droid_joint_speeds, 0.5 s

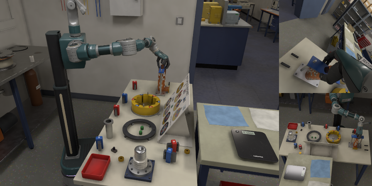R joints 97 13 -101 72 63 -79 84, 685 5 1005, -1 -2 -100, 94 -35 0, 35, tips 15 20 124, 24 70 126, 6 70 125, -10 43 55, -22 42 51. Torso joints 697. Base. Camera 264 -1552 1601, 13 88 -46, 99 -15 0

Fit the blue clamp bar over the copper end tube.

[0.02, 0.00, 0.02, 0.00, 0.02, -0.03, -0.02, 0.58, -0.003, -0.046, 0.010, 0.003, 0.026, 0.005, 0.000, 0.024, 0.007, 0.000, 0.000, 0.000, 0.000, 0.000, 0.000, 0.000, 0.000, 0.000, 0.000]
